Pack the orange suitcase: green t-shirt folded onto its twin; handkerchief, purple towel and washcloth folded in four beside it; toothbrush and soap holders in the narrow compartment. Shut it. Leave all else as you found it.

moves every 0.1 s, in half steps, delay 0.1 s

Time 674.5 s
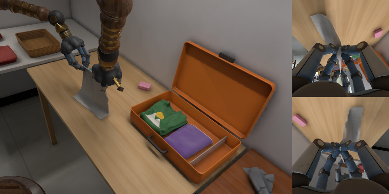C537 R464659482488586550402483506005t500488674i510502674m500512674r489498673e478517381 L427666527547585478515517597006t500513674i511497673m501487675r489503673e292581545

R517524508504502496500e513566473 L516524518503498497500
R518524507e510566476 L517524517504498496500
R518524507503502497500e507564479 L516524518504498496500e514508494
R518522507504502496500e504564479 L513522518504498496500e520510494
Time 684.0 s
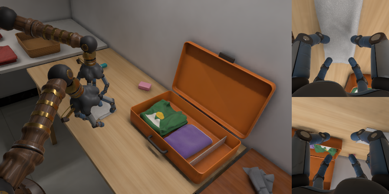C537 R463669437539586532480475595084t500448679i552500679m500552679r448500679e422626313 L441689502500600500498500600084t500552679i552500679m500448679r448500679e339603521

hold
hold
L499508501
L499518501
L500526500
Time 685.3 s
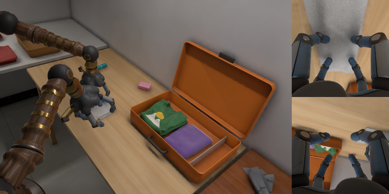C537 R463669437539587532479475595084t500448679i552500679m500552679r448500679e422626313 L442702503500600500498500600084t500552679i552500679m500448679r448500679e341606516

hold
L499500499
L497502500
L497502500
L497502500
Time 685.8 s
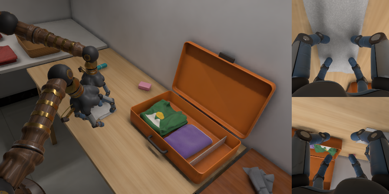C537 R463669437539586532479475595084t500448679i552500679m500552679r448500679e422626313 L442702503500600500498500600084t500552679i552500679m500448679r448500679e341606516

L499502499
hold
L497500500
L497502500
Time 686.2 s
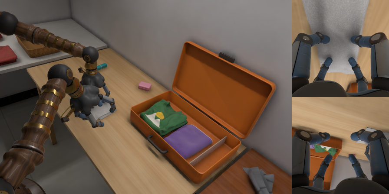C537 R463669437539586532479475595084t500448679i552500679m500552679r448500679e422626313 L442703503500600500498500600084t500552679i552500679m500448679r448500679e341607516

hold
L499502499
hold
L497502500
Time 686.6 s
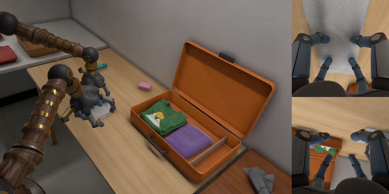C537 R463669437539586532479475595084t500448679i552500679m500552679r448500679e422626313 L442704503500600500498500600084t500552679i552500679m500448679r448500679e342607515

L496502499500494500500
L493502496500488500500
L490500493500486500500
L489502494500486500500
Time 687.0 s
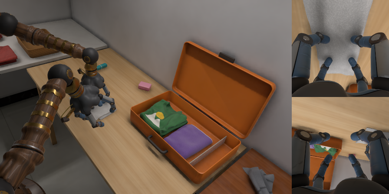C537 R463669437539587532479475595084t500448679i552500679m500552679r448500679e422626313 L442705502500600500493500600084t500552679i552500679m500448679r448500679e341608515

L487502493500484500500
L487502490500480500500
L487504490500480500500m500499500
L486504492500480500500r500501500
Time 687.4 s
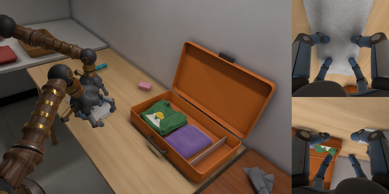C537 R463669437539586532479475594084t500448679i552500679m500552679r448500679e422626313 L440705501500600500480500598084t500552679i552500679m500448679r448500679e339610513

L484504490500478500500
L484504487500476500500i501500501
L484504487500474500500m501498500
L483504489499474501500
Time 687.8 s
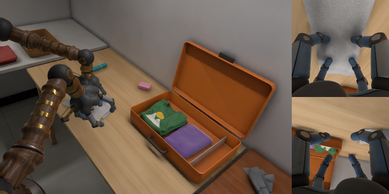C537 R463669437539586532479475594084t500448679i552500679m500552679r448500679e422626313 L437705499501600500464500593084t500552679i551501678m500449679r447500679e335613512

L484506487499474501500i502499501m501498501
L484506487500474500500
L480506486500474500500
L480506486501474501500i503498501
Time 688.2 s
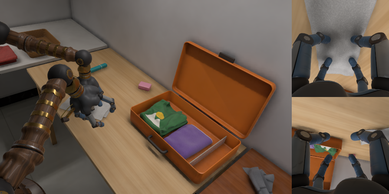C537 R463669437539586532479475595084t500448679i552500679m500552679r448500679e422626313 L434705497501600500446500584085t500552679i551501679m500448679r447500679e332617509

L482506484501472501500t500501500r501501499
L482506484499472501500i504498501
L482506487499474501500
L482506487500474500500i505499501
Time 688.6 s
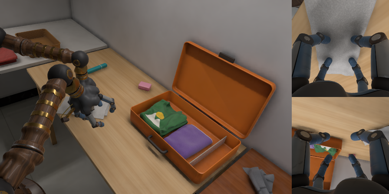C537 R463669437539586532479475594084t500448679i552500679m500552679r448500679e422626313 L431705494500600500429500571085t500552679i551500679m500448679r448500678e328621506

L482506487500472500500
L483506486501474501500r500500501
L483506486501474501500m501500500
L483506486500474500500i505499501
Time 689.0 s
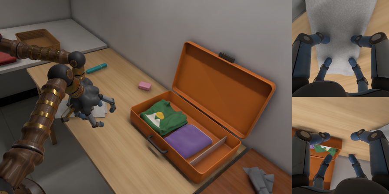C537 R463669437539586532479475594084t500448679i552500679m500552679r448500679e422626313 L428705492500600500417500555086t500552679i552500679m500447679r448500678e324625502

L482506487500476500500r500501501
L482506487501476501500
L483506489500476503500t500501501
L486506489499478501500m500501500
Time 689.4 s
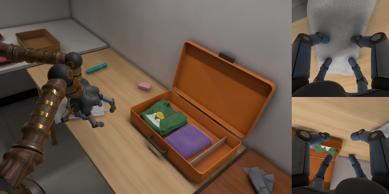C537 R463669437539586532479475594084t500448679i552500679m500552679r448500679e422626313 L425705489501600500408500538086t500552679i552500679m500447679r448499679e321629497

L486508489500480500500
L486506489500480500500r499502500
L486506489501482501500
L487506490501484501500i504500501
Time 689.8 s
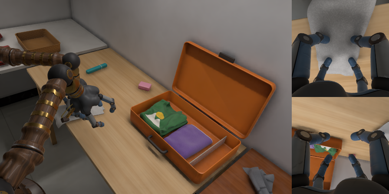C537 R463669437539586532479475594084t500448679i552500679m500552679r448500679e422626313 L423705488501600500403501523085t500552679i553500679m500447679r448499679e318632492

L489506492499486501500
L489506492499488501500
L492506494500492500500m500501499r499502500
hold
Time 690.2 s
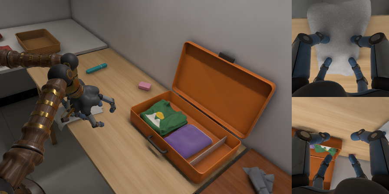C537 R463669437539586532479475594084t500448679i552500679m500552679r448500679e422626313 L421705486500600500401500512085t500552679i552500679m500447679r448500679e316633489

Li504500502m500501500
Lt500502500
Rt500503500i497500500m500497500r503500500 L496502499t500497500i500500501m500502501r502501501
Rt500505500i495500500m500495500r505500500 L496488499t500491500i493500500m500507500r508500500
R497498500501500499500t500505500i495500500m500495500 L496470499t500488500i488500500m500512500r512500500
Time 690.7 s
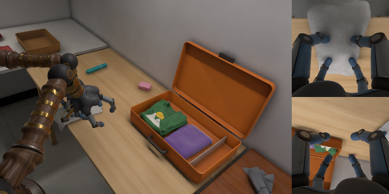C537 R463669437539586532479475595083t500449679i551500679m500552679r449500679e422626313 L421705486500600500401500511084t500552679i552500679m500448679r448500679e316634489

R496498499504502499500t500505500i495500500m500495500r505500500 L496462501503504500500t500495499i490500498m500508498r508499498
R494500497506502497500t500505498i493500498m500492498r507500498 L496464501506510497500t500486495i477500492m500521493r521499493
R493502499507502496500t500501500i498500500m500498500r502500500 L494472500508518494500t500478490i468500485m500531486r531500486
R494502500507502496500 L492478500511524494500t500502501i503500502m500496502r496500502
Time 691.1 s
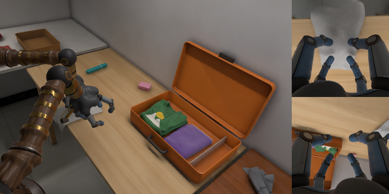C537 R463669437540585534480472594070t500455679i545500678m500545679r455500678e421626312 L420698486502600502401501514059t500540678i538500677m500461677r462500677e315633490

R494502500508502497500t500499501 L493480501516528493500t500501502i502500503m500498503r498500503e483492523
R493504499508502497500 L493480501517532491500t500512506i518500508m500483508r483500508e480490528
R492506500510504496500 L490482504517532491500
R492504503510502496500 L490484504516532493500
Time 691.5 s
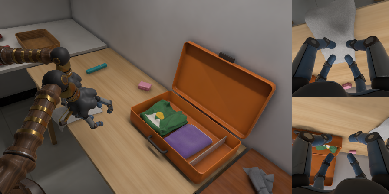C537 R462670437543582538481467593070t500455679i544500679m500544679r455500679e419626308 L420693486509599512407504536048t500535677i532500676m500467676r467500677e310632494

R492504503510502496500 L490486504516532493500
R492506503510502496500e501494487 L490488504517532491500
R489508503508504497500e511488489 L492490503517532491500
R489508503508502497500e511488489 L492492503516532493500
